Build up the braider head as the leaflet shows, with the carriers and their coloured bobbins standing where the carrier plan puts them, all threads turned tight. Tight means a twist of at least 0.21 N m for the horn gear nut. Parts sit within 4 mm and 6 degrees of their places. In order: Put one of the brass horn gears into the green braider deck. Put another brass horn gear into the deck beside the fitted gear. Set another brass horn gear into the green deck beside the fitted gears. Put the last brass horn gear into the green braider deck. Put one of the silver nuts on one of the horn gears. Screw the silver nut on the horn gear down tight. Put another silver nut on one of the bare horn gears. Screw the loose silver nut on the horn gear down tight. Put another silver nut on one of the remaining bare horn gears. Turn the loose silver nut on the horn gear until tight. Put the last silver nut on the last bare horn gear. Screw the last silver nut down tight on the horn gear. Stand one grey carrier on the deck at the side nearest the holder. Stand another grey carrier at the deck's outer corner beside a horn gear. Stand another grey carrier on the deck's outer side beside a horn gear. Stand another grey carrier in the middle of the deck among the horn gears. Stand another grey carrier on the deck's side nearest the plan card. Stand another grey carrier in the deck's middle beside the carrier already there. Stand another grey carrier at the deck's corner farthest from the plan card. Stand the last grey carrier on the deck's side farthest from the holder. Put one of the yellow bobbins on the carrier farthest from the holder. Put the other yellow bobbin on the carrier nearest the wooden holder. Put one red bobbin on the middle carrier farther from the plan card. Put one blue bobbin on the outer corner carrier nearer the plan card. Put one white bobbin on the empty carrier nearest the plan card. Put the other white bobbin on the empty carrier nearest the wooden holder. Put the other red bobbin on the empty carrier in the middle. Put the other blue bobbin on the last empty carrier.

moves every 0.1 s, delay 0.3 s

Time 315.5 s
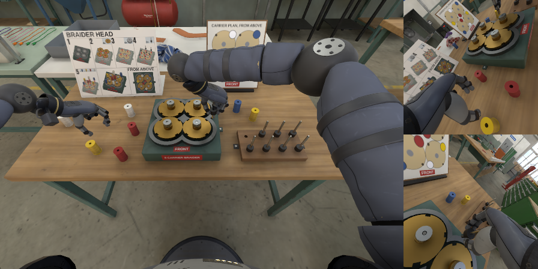C552 R508606365501600500597500524017t515530624i524562626m507563625r490543556l478542551e550538319 L404614351500600500438500421047t515484625i524422625m507422625r490460566l479461559e364561258 E500552

hold
hold
R501499500500500501500
R501500500
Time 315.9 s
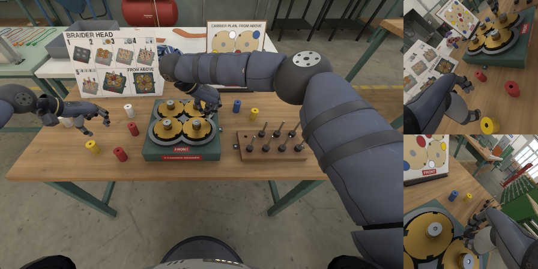C552 R504607366501600500598499521017t515530624i524562626m507563625r490543556l478542551e545543319 L404614351500600500438500421047t515484625i524422625m507422625r490460566l479461559e363561258 E500552

R501501500499500501500
R501502500498500502500e505509501
R502503501498500502500e506510501
R502505501498500502500e504510501
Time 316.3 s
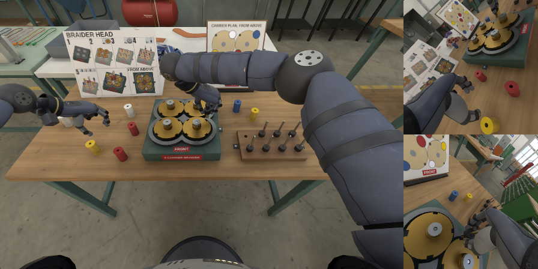C552 R504607366500600500598500521017t515530624i524562626m507563625r490543556l478542551e546543319 L404614351500600500438500421047t515484625i524422625m507422625r490460566l479461559e363561258 E500552

R501505500e502510501
R500505499e500509501
R498504498e500507501
R498505498
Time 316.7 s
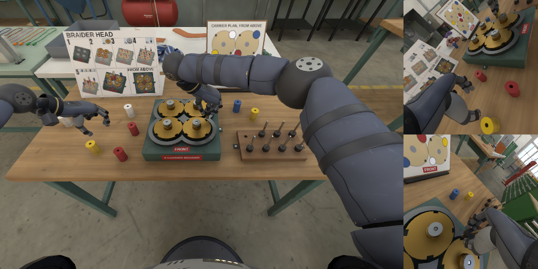C552 R505609366497600497598504521017t515530624i524562626m507563625r490543556l478542551e548548320 L404614351500600500438500421047t515484625i524422625m507422625r490460566l479461559e363561258 E500552

R499506499
R500509500
R500510500
R500508500
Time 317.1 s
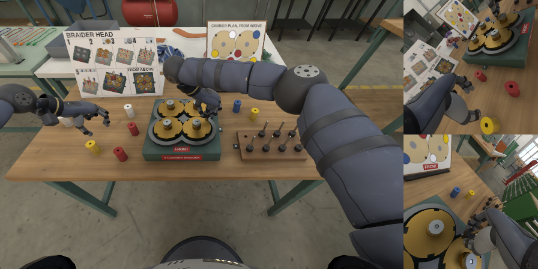C552 R504611366497600497598504521017t515530624i524562626m507563625r490543556l478542551e548550320 L404614351500600500438500421047t515484625i524422625m507422625r490460566l479461559e363561258 E500552

R500505500t504523492
R500503499
hold
hold
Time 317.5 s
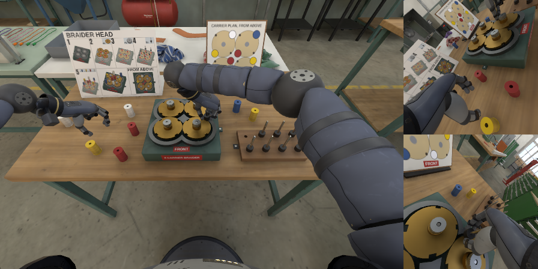C552 R504615366497600497598504521017t515530624i524562626m507563625r490543556l478542551e547552319 L404614351500600500438500421047t515484625i524422625m507422625r490460566l479461559e363561258 E500552

R500500500t503517495i498488496m499493497
Rt501506499i499496499m500497499
Rt500499500i500501500m500501500
Rt500498500i500502500m501502500
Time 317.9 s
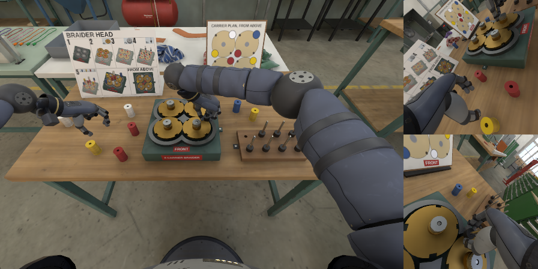C552 R504616366497600497598504521018t515530624i524562626m507563625r490543556l478542551e547553320 L404614351500600500438500421047t515484625i524422625m507422625r490460566l479461559e363561258 E500552

Rt500497500i500503500m500504500
Rt500496500i500504500m500504500
Rt500488500i499514499m500512500r500498503l500498504
Rt500486500i499511499m500510500l500499503
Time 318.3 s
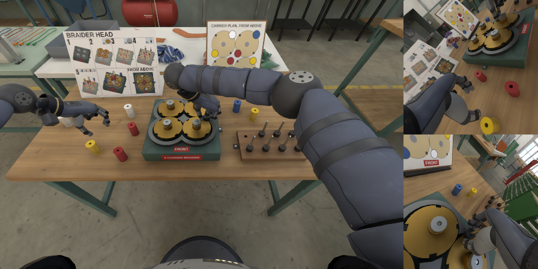C552 R504616366497600497598504521021t515528624i524564626m507564625r490543556l478542551e547553320 L404614351500600500438500421047t515484625i524422625m507422625r490460566l479461559e363561258 E500552

Rt500492500r500498507l501498506
Rt500499500r500499504l501500503
Rl500500503
Rt500502500r500500502l500500502
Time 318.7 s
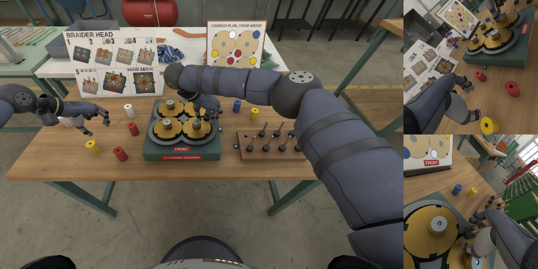C552 R504616366497600497598504521042t515518624i524575626m507574625r490542558l478540554e547553320 L404614351500600500438500421047t515484625i524422625m507422625r490460566l479461559e363561258 E500552

Rr500500502
R500496500r500500502
R500491500r500500502l501500501
R501481500r500500502
R501470500e503481500
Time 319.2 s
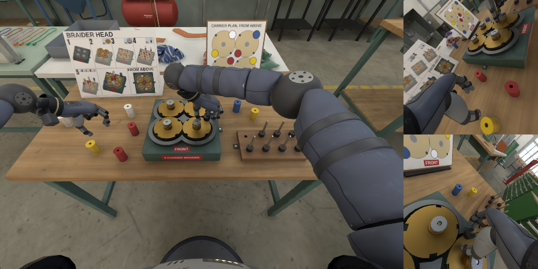C552 R504616366497600497598504521045t515517624i523577625m507577625r490541563l478540558e547553320 L404614351500600500438500421047t515484625i524422625m507422625r490460566l479461559e363561258 E500552

R502459500e504465498
R506454499500498500500e508460497
R515459497500495500500e520468497
R527468497500491500500l500499501e534477497
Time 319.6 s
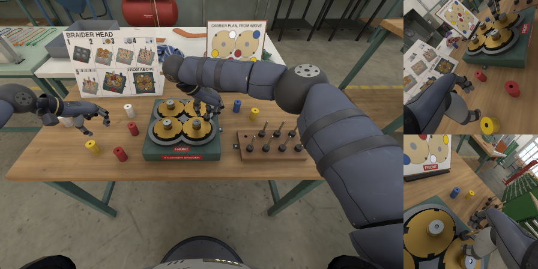C552 R504608366497600497598504521045t515517624i523577625m507577625r490541566l479540559e548548320 L404614351500600500438500421047t515484625i524422625m507422625r490460566l479461559e363561258 E500552

R539480496500488500500e547483495
R548491495500486500500e555488492
R553497494500484499500e558492488
R554499494500483499500e560493482
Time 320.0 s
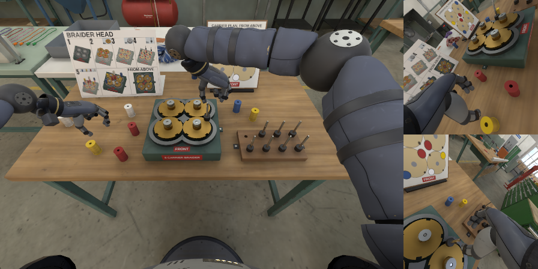C552 R511591365497600498596504529045t515517624i523577625m507577625r490541566l479539559e557534319 L404614351500600500438500421047t515484625i524422625m507422625r490460566l479461559e364561258 E500552

R553500494500484500500
R553500494501484500500
R554500494501484499500
R554501494500484499500
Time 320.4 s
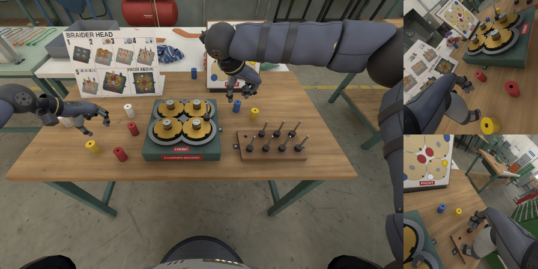C552 R533588363498600497586503551045t515517624i523577625m507577625r490540566l479539560e582529313 L404614351500600500438500421047t515484625i524422625m507422625r490460566l479461559e363561258 E500552

R553502494500484500500e548505461
R551506494501484500500e544508458
R546514495501484500500e538514460
R542523496501484500500e532519462
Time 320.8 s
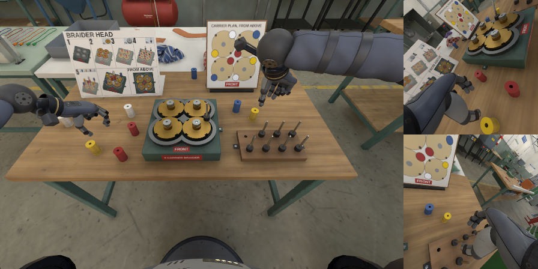C552 R557588360499600498571502570045t515517624i523577625m507577625r490540566l479539560e607531299 L404614351500600500438500421047t515484625i524422625m507422625r490460566l479461559e363561258 E500552

R538532496501484500500e526520465
R533539496501485500500
R527538497501487500500
R520535497501490500500
